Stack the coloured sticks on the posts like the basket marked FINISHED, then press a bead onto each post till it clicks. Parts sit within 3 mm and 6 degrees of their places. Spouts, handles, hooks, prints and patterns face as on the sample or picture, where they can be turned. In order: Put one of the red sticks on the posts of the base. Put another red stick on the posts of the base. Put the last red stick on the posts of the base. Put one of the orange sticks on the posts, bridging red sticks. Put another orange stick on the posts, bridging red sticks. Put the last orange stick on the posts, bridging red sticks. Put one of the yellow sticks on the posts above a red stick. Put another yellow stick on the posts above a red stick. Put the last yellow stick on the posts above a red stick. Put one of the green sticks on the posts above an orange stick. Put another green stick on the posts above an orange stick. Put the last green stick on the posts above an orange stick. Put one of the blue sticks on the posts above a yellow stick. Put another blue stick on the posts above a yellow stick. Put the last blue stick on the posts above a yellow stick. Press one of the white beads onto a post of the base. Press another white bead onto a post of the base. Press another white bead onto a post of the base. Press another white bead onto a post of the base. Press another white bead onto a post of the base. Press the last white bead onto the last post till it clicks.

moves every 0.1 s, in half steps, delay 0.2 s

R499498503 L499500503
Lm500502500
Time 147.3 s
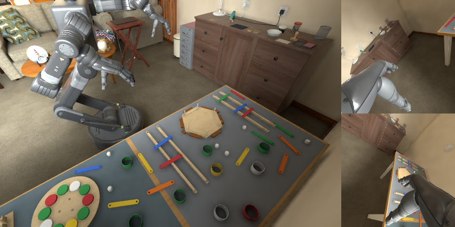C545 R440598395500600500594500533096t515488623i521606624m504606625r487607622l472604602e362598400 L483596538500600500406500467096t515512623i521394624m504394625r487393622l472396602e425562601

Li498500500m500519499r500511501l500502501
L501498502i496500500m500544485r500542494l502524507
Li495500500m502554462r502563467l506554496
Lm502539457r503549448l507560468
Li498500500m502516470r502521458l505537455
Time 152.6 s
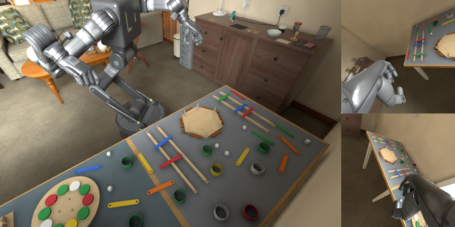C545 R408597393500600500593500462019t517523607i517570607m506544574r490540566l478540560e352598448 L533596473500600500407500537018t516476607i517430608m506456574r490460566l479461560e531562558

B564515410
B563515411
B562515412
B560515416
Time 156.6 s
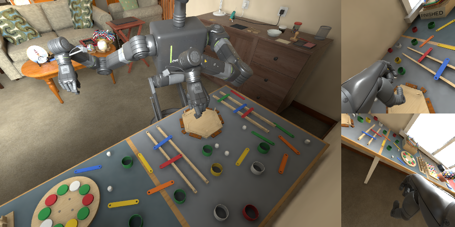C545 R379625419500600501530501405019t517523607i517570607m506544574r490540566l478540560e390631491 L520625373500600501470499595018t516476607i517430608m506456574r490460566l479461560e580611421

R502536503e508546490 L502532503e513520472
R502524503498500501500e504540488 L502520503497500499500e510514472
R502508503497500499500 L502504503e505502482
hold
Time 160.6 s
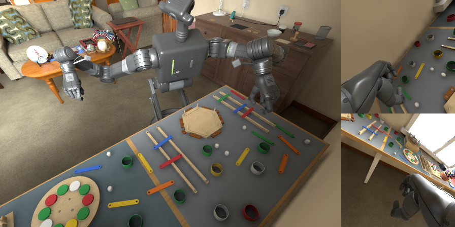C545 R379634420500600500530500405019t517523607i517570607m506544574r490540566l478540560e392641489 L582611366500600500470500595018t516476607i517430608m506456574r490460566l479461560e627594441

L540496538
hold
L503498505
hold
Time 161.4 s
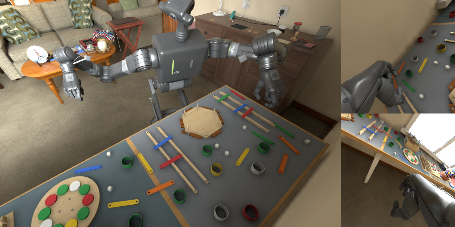C545 R379634420500600500530500405019t517523607i517570607m506544574r490540566l478540560e391641489 L589610373500600500471500596018t516476607i517430608m506456574r490460566l479461560e632596447

L509514554500526500500
L509524568500534500500
L512530576501540502500
L512534583501542502500
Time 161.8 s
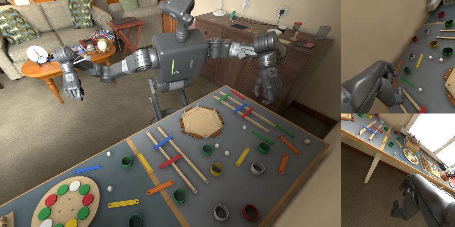C545 R379634420500600500530500405019t517523607i517570607m506544574r490540566l478540560e391641489 L590613382501600500486500599018t516476607i517430608m506456574r490460566l479461560e638600455

L514534582501542502500
L511536582500540500500
L512538580500540500500
L512538580501540502500
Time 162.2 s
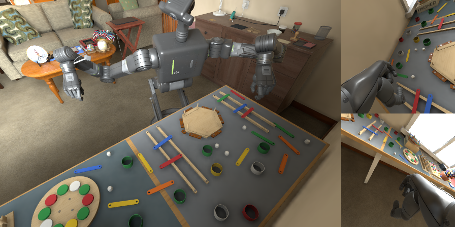C545 R379634420500600500530500405019t517523607i517570607m506544574r490540566l478540560e391641489 L592620398501600500514500599018t516476607i517430608m506456574r490460566l479461560e645605473

L512538580501540502500
L511538579501540502500
L511540579501540502500
L511542579501542502500
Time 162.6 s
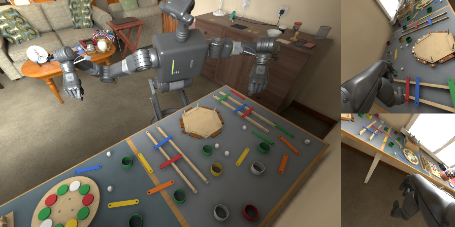C545 R379634420500600500530500405019t517523607i517570607m506544574r490540566l478540560e391641489 L594628415500600500542500591018t516476607i517430608m506456574r490460566l479461560e648607493

L512542580500542500500
L512544580500542500500
L511544579500540500500
L510544577501540502500
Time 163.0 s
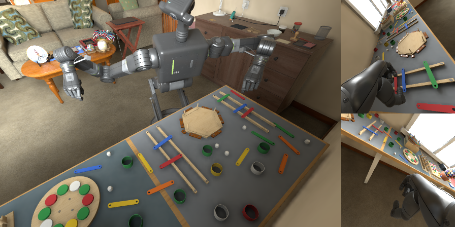C545 R379633420500600500530500405019t517523607i517570607m506544574r490540566l478540560e391641489 L596635429500600500563500578018t516476607i517430608m506456574r490460566l479461560e646603514

L511544574500538500500
L510540563500534500500e475478553
L509534549502528499500e483488540
L507524532503518501500e490496521
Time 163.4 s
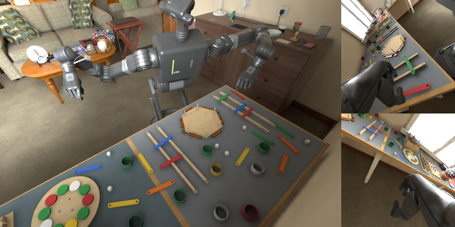C545 R379633420500600500530500405019t517523607i517570607m506544574r490540566l478540560e391641489 L598644443500600499580501560018t516476607i517430608m506456574r490460566l479461560e640596529

L505518518502510499500
L503510508
L501504502500502500500
hold
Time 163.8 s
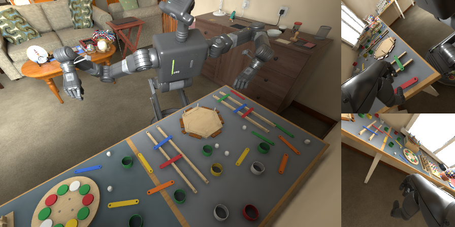C545 R379633420500600500530500405019t517523607i517570607m506544574r490540566l478540560e391641489 L598648448500600500585500553018t516476607i517430608m506456574r490460566l479461560e638595532

hold
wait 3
L501500494
hold
hold
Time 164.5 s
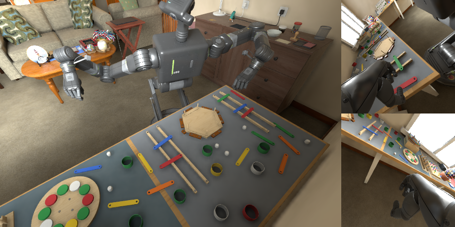C545 R379633420500600500530500405019t517523607i517570607m506544574r490540566l478540560e391641489 L598648448500600500585500553018t516476607i517430608m506456574r490460566l479461560e638595532

hold
L501512497
L502526496
L501540494500502500500
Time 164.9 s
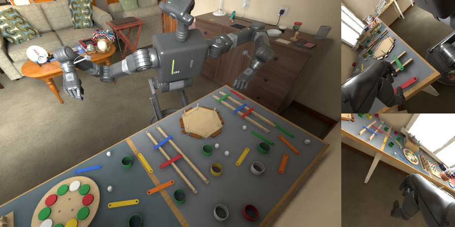C545 R379633420500600500530500405019t517523607i517570607m506544574r490540566l478540560e391641489 L598648447500600500585500553018t516476607i517430608m506456574r490460566l479461560e639595532

L502544492
L500542493
L501534497
L500524500
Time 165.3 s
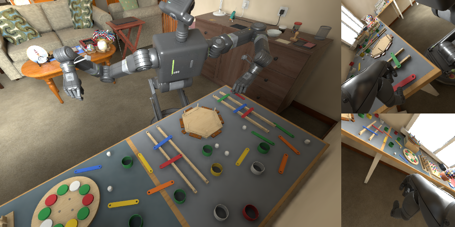C545 R379633420500600500530500405019t517523607i517570607m506544574r490540566l478540560e391641489 L598657446500600500585500552018t516476607i517430608m506456574r490460566l479461560e640596529

L502518499
L501510497
hold
hold
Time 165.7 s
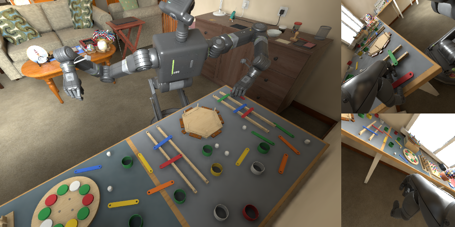C545 R379633420500600500530500405019t517523607i517570607m506544574r490540566l478540560e391641489 L598660446500600500585500552018t516476606i517430607m506456574r490460566l479461560e640596529

Lt501497500i500502501
Lt501495500i500504501
hold
L503504501i500504501
Li500505501
Lt500498500
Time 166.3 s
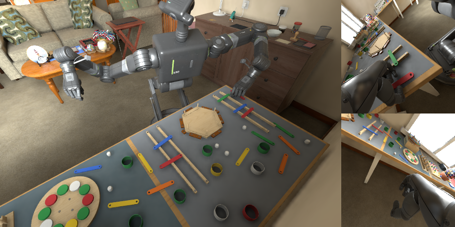C545 R379634420500600500530500405019t517523607i517570607m506544574r490540566l478540560e391641489 L598660446500600500585500552013t517472606i517432607m506456574r490460566l479461560e640596528

Lt500498500i500505500
Lt500497500i500505500
hold
Lt500497500i500504501
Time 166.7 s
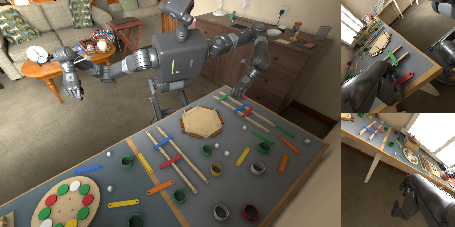C545 R379634420500600500530500405019t517523607i517570607m506544574r490540566l478540560e391641489 L598660446500600500585500552008t517470606i518437607m506456574r490460566l479461560e640596529

Li500504501
Lt500497500i500505500
Lt500497500
Lt500502500i500501500
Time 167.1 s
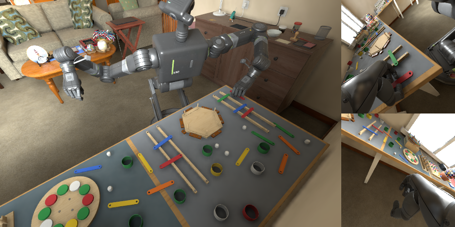C545 R379634420500600500530500405019t517523607i517570607m506544574r490540566l478540560e391641489 L598660446500600500585501552005t517467606i518439608m506456574r490460566l479461560e640596529

Lt501499499i501503499m500500499r500500499l500500499
Lt501498498i501504498m500500497r500500497l501500497
hold
Lm500500497r500500497l501500497
Lm500500497r500500497
Lm500500497r500500497l500500498
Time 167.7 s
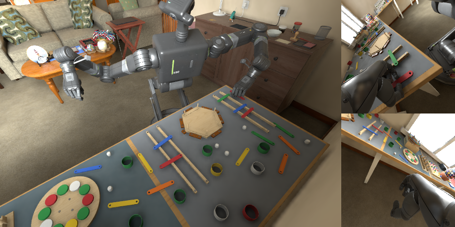C545 R379634420500600500530500405019t517523607i517570607m506544574r490540566l478540560e391641489 L598660446500600500585500552004t518467606i518439607m506456571r490460563l479461557e640596529

Lm500500497r500500497l500500498
hold
L503500501m500500497r500499498l500499498
L503492501
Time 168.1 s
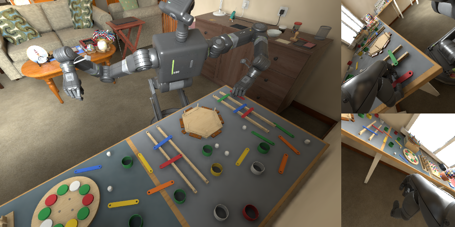C545 R379634420500600500530500405019t517523607i517570607m506544574r490540566l478540560e391641489 L598660446500600500585500552004t518467606i518439607m506456567r490460560l479460554e640596529

L503486501
L500478500t500497499i500504499m500499499r500499499l500499499
L490472492500502500500
L475464480500504500500
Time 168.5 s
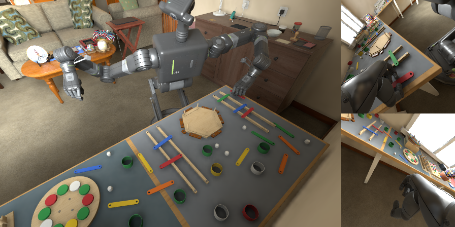C545 R379633420500600500530500405019t517523607i517570607m506544574r490540566l478540560e391641489 L598658446500600500585500552004t518467606i518440607m506456565r490459558l478459552e640596529

L454460466500508500500
L432460451500512500500
L415462444500514500500
L406466437500516500500e530558353
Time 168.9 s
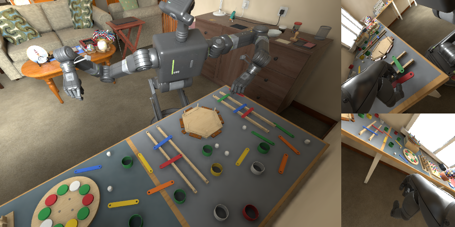C545 R379633420500600500530500405019t517523607i517570607m506544574r490540566l478540560e391641489 L588650440500600500588500547004t518467606i518440608m506455564r490459558l478459552e644601520

L405470436500516500500
L404474434500516500500
L403476437501516502500
L402478435500516500500
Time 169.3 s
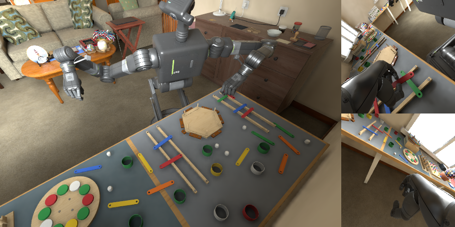C545 R379633420500600500530500405019t517523607i517570607m506544574r490540566l478540560e391641489 L572645429501600500592499539004t518467606i518440608m506455564r490459558l478459552e648611491

L403480437500516500500
L403482437498516501500e445504359
L403482437498516501500e437496372
L403482437498516501500e428492380
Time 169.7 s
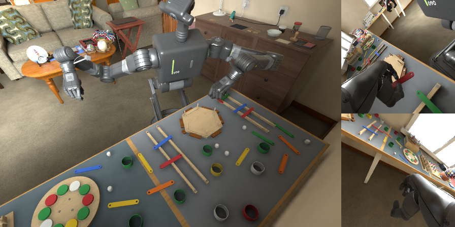C545 R379634420500600500530500405019t517523607i517570607m506544574r490540566l478540560e391641489 L554641417501600501596499528004t518467606i518440608m506455564r490459558l478459552e640615460

L403484437498516501500e420494390
L403486437498516501500e415492400
L403488437498516501500e411492408
L404490439498516501500e407490418
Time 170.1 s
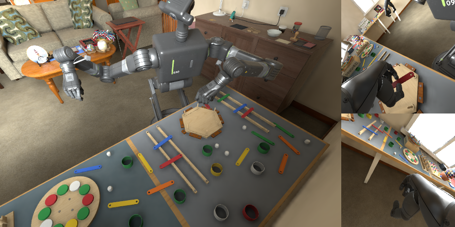C545 R379634420500600500530500405019t517523607i517570607m506544574r490540566l478540560e392640489 L535638404501600500598499518004t518467606i518440608m506455564r490459558l478459552e625613438

L415494444498514501500
L429496454498512501500
L453504469
L477510487498504501500
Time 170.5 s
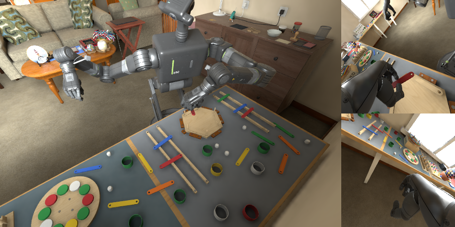C545 R379634420500600500530500405019t517523607i517570607m506544574r490540566l478540560e391641489 L517637393501600500600499508004t518467606i518440608m506455564r490459558l478459552e608612425

L495512496
hold
hold
L501498502
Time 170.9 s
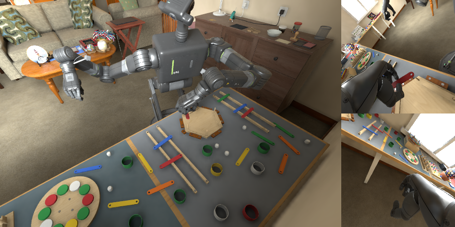C545 R379634420500600500530500405019t517523607i517570607m506544574r490540566l478540560e391641489 L514639391500600500600500506004t518467606i518440608m506455564r490459558l478459552e605613423

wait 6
L501496504
hold
hold
hold
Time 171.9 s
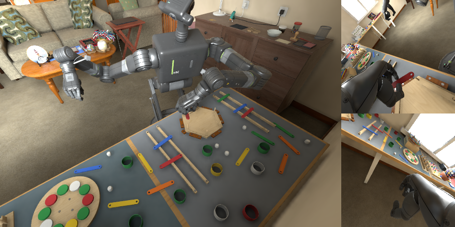C545 R379634420500600500530500405019t517523607i517570607m506544574r490540566l478540560e391641489 L514639391500600500600500506004t518467606i518440608m506455564r490459558l478459552e605613423

L503508501506500501500
L504520502510500501500
L504528502516498502500
L504528502517498501500
L503526501513498501500
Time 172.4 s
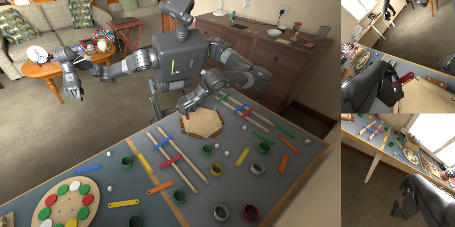C545 R379634420500600500530500405019t517523607i517570607m506544574r490540566l478540560e391641489 L515642392500600505600500507004t518467606i518440608m506455564r490459558l478459552e605615423

L501526502507500500500
L501522502
L501518502
L501510502
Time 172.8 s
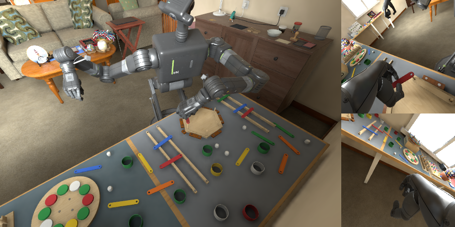C545 R379634420500600500530500405019t517523607i517570607m506544574r490540566l478540560e391641489 L515647392499599512600500507004t518467606i518440608m506455564r490459558l478459552e604619423

hold
hold
hold
hold
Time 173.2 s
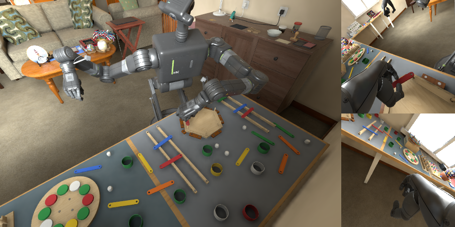C545 R379634420500600500530500405019t517523607i517570607m506544574r490540566l478540560e391641489 L515649392500599512600500507004t518467606i518440608m506455564r490459558l478459552e604619424

L501506502498500501500
L501516502496500501500
L502524503493500500500
L502524503490500499500e506506506
L501522502e506504506
L501516502t499497499r500499500
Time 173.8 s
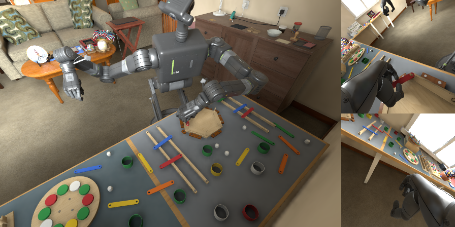C545 R379634420500600500530500405019t517523607i517570607m506544574r490540566l478540560e391641489 L515652392499600509600500507004t518467606i518440608m506455564r490459558l478459552e605621425

L501508502498500501500t500499500i500501500
Lt500501500i500499500r500501500
Li500498500r500501500
Lt500503500i499497500
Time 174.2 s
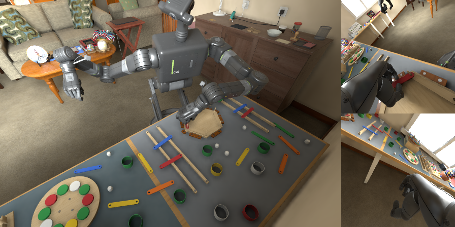C545 R379634420500600500530500405019t517523607i517570607m506544574r490540566l478540560e392640489 L515655392499600506600500507004t517467607i518440608m506455564r490458558l478459552e606622425

Lt500505501i499494500m500501504r500500503l500500502
Lt500504500m500500506r500500504l500500503
Lm500500506r500501503l501502505
Lm500500505r500500502l501502504
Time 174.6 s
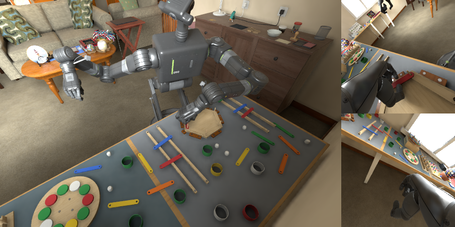C545 R379634420500600500530500405019t517523607i517570607m506544574r490540566l478540560e392640489 L515655392499600506600500507012t517472607i517434608m506456568r491459560l478459554e606622425

Lm500501504r499500502
Ll500500502
Lr500500502l500500502
Lr500500502
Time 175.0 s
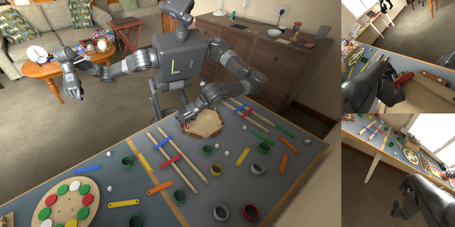C545 R379634420500600500530500405019t517523607i517570607m506544574r490540566l478540560e392640489 L515655392499600506600500507012t518472606i517433608m506457574r490459563l479461558e606622425

Lr500500502
L504494502500498500500
L508484502500494500500
L519474504500486500500
L532470505499476498500
L544472509499468498500
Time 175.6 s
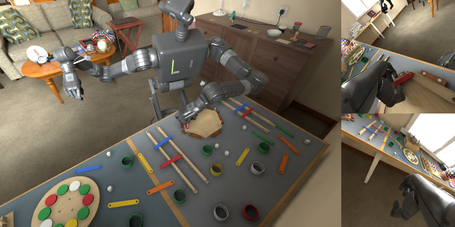C545 R379634420500600500530500405019t517523607i517570607m506544574r490540566l478540560e392640489 L516653392499600506599500511012t518472606i517433608m506457574r490459565l479461559e607621426

L552474509502464499500
L556478509502460499500
L558482507502458499500
L557486510499458498500
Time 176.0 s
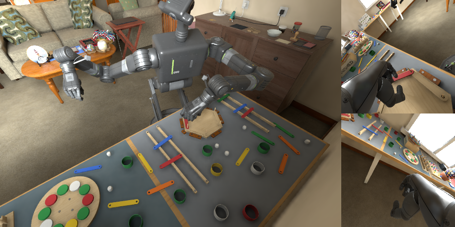C545 R379634420500600500530500405019t517523607i517570607m506544574r490540566l478540560e392640489 L524649393499600506595499530012t518472606i517433608m506457574r490459565l479461559e616618432

L557486510499458498500
L557488510502458499500e543480539
L557488510502458499500
L557490510502460499500
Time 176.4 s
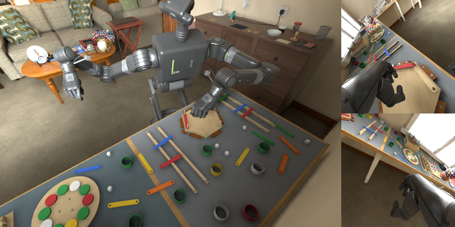C545 R379634420500600500530500405019t517523607i517570607m506544574r490540566l478540560e392641489 L535646395498600505583499556012t518472606i517433608m506457574r490459565l479461559e625615439

L556492509499460498500
L558492507499458498500
L556492509499458498500
L556494509501458497500
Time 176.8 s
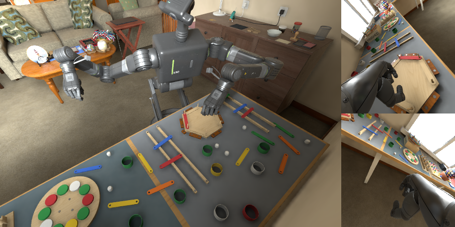C545 R379634420500600500530500405019t517523607i517570607m506544574r490540566l478540560e392641489 L545645396497600505565498576012t518472606i517433608m506457574r490459565l479461559e632613447

L556494509501460497500
L559496509501460497500
L557496510499460498500
L557498510499458498500
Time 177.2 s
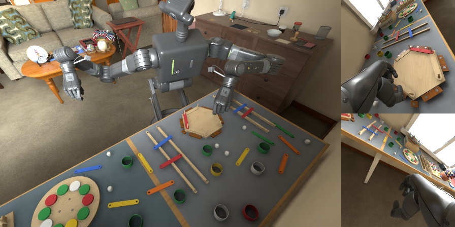C545 R379634420500600500530500405019t517523607i517570607m506544574r490540566l478540560e392641489 L556644398497600504541497591012t518472606i517433608m506457574r490459565l479461559e637611454

L556498509499458498500
L558498507501458497500e514488529
L556498509501458497500e512486526
L557498510501458497500
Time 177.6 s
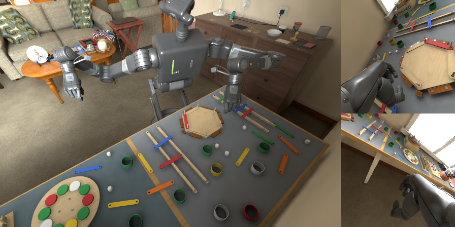C545 R379634420500600500530500405019t517523607i517570607m506544574r490540566l478540560e392641489 L567643399497600503515498599012t518472606i517433608m506457574r490459565l479461559e640610461

L557500510499458498500
L556500509499460498500
L556502509499460498500
L558504507501458497500
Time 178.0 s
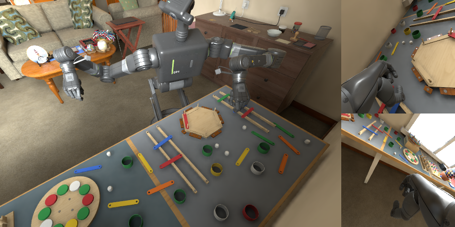C545 R379634420500600500530500405019t517523607i517570607m506544574r490540566l478540560e392640489 L577643401498600502487498599012t518472606i517433608m506457574r490459565l479461559e643609466

L556506509501458497500
L556508509501458497500
L556510509499460498500
L552512509499464498500
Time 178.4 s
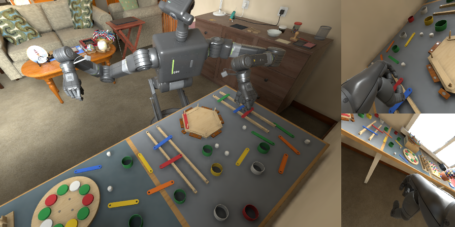C545 R379634420500600500530500405019t517523607i517570607m506544574r490540566l478540560e392640489 L589644403498600501457498590012t518472606i517433608m506457574r490459565l479461559e644609470

L543514507499470498500
L532516505501478497500
L520516501501486497500
L510512501
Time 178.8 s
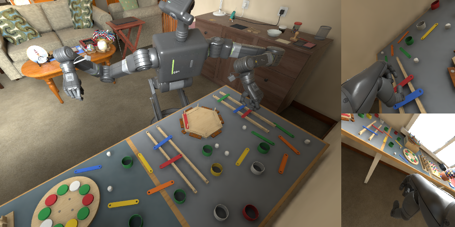C545 R379634420500600500530500405019t517523607i517570607m506544574r490540566l478540560e392640489 L598647404499600500439500579012t518472606i517433608m506457574r490459565l479461559e645610473

L503506501500498500500
hold
hold
hold
